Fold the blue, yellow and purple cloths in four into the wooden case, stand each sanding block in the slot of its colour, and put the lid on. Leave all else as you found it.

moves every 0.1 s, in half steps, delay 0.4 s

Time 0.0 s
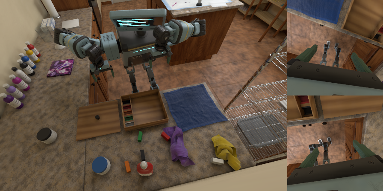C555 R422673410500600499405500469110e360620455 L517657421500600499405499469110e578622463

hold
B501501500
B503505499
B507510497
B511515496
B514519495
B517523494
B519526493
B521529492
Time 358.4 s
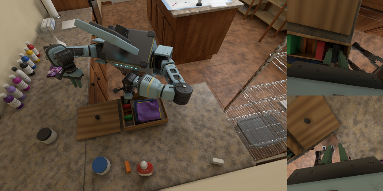C555 R384669390494598484401497515022e332643447 L455704381473596495481500598019e543654359

hold
hold
hold
hold
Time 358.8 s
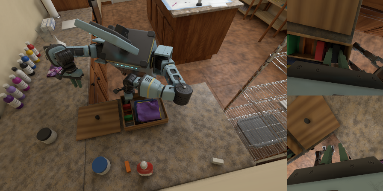C555 R384669390494598484401497515022e332643447 L455705381472596494480500598019e543655359

hold
L500500500500500500510
L499500502500500500507
hold
L500500500
hold
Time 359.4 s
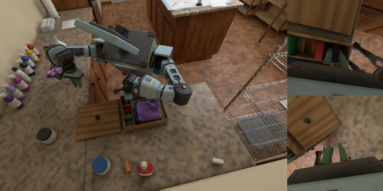C555 R384669390494598484401497515022e332643447 L455705381473596495481500598019e543655359

hold
L500484500
L503466500
L503460500
L503462500
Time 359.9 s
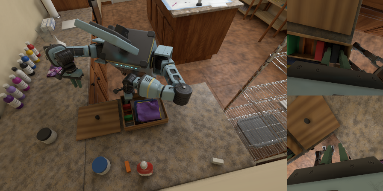C555 R384669390494598484401497515022e332643447 L455705381473596495481500598026e543655359

L503462500
L503464500
L501478498
hold
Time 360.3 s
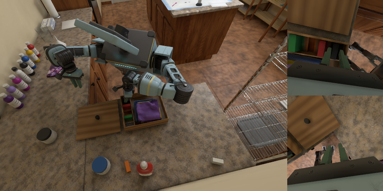C555 R384669390494598484401497515022e332643447 L456698381473596495481500598026e543652360

hold
hold
L507488488500494500514
L513476472500484503500
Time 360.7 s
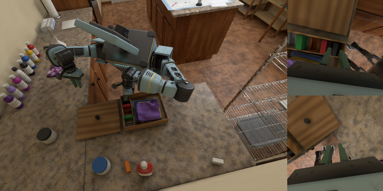C555 R384669390494598484401497515022e332643447 L456692381473596495481500598026e544649361

L519468454500474503500
L521468441498468503500e528486513
L516474435498466503500e526486512
L510484436498466503500
L508492436496464502500
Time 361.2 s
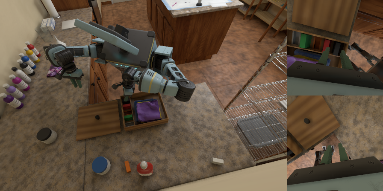C555 R383669390494598484401497515022e332643447 L458690378473596493475500597040e546648361

L507494433495464504500
L507494433496466505500
L507494433498466503500
L507494433496464502500
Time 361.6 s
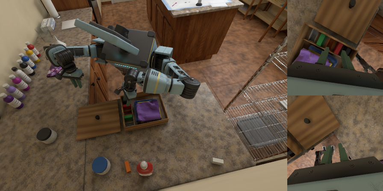C555 R384669390494598484401497515022e332643447 L461684364473595485452500587040e551646364

L506494435495464504500e494490501
L504496434495466504500
L502498434496466502500
L500504433496466502500
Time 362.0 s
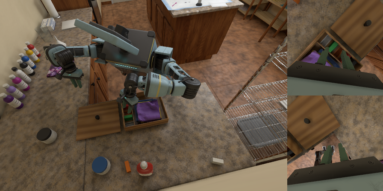C555 R384669390494598484401497515022e332643447 L463683349476594476430500571040e552647364

L500506430496466502500
L498506432494464501500
L497506433494464501500e463492493
L496508432494466501500
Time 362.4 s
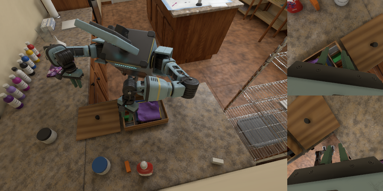C555 R384669390494598484401497515022e332643447 L464682334482593468413500550040e549645363

L496508432494466501500
L498510432496466499500
L498508432494466501500
L499512434494464501500
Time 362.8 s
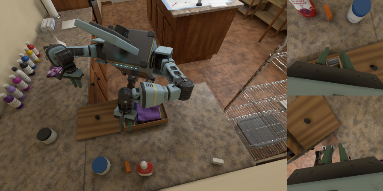C555 R384669390494598484401497515022e332643447 L464683319491592461403500524040e542645361

L500516436494466501500
L502522430496474499500e450512498
L506530425497482500500e448518496
L510536423497486500500e447524498
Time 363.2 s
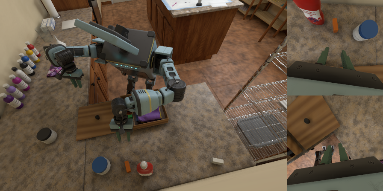C555 R384669390494598484401497515022e332643447 L464686302503590457400500494040e529647359

L512538424497488500500e440526500
L509530437497492500500
L507522458497494500500
L504512478
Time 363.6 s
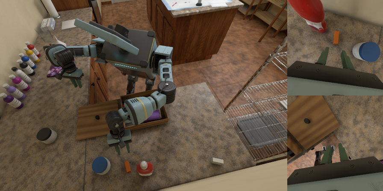C555 R384669390494598484401497515022e332643447 L465690288511589456403500477040e520649358

L500504493498500499500
hold
hold
L502508501
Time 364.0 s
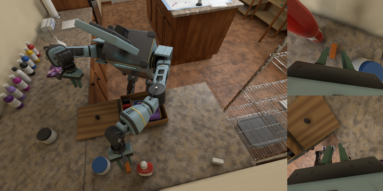C555 R383669390494598484401497515022e332643447 L467697275514589456405500469040e508655359

L503518502
L503528502500498500500
L503532502
L503530502
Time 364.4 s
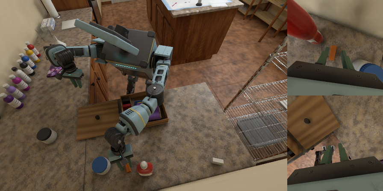C555 R384669390494598484401497515022e332643447 L467698274515588456405500469040e507656359

L503522502
L502510501
hold
hold
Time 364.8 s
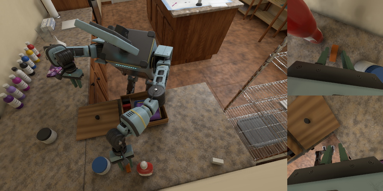C555 R384669390494598484401497515022e332643447 L468704275515588456405500468040e509659358

L500500500500500500496
hold
L500500500500500500496
hold
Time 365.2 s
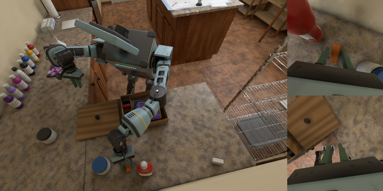C555 R384669390494598484401497515022e332643447 L468706275515588456405500468040e510659358

L500500500500500500496
hold
L500500500500500500496
hold
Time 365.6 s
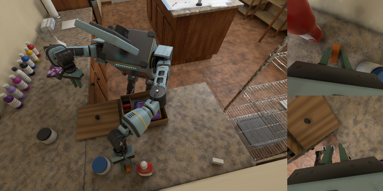C555 R384669390494598484401497515022e332643447 L468706275515588456405500468032e510659358

L500500500500500500496
hold
L500500500500500500496
hold
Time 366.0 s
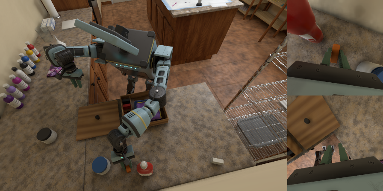C555 R384669390494598484401497515022e332643447 L468706275515588456405500468024e510659358

hold
L500500500500500500506
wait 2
L499482504
L499460512
L497442528499504502500
L494436545500510500500
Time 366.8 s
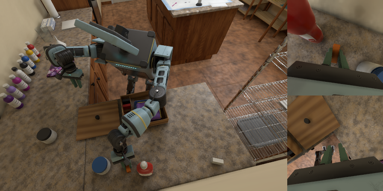C555 R384669390494598484401497515022e332643447 L468706275515588456405500468019e510659358

L494432555500514500500e548452503
L495440561502516501500
L496452562503522500500
L495466561501528498500
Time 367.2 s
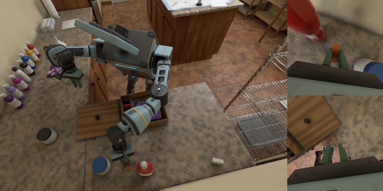C555 R383669390494598484401497515022e332643447 L468699278514588455405500469019e514655358

L496478559500532500500
L498488560500534500500
L498492560503536500500
L496492562503536500500e547492510
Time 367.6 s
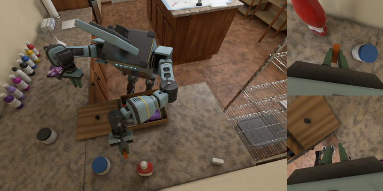C555 R384669390494598484401497515022e332643447 L466685291508588454402500482019e525647359

L496492562500536500500
L496494562500536500500
L497498558502534501500
L497500555503534500500
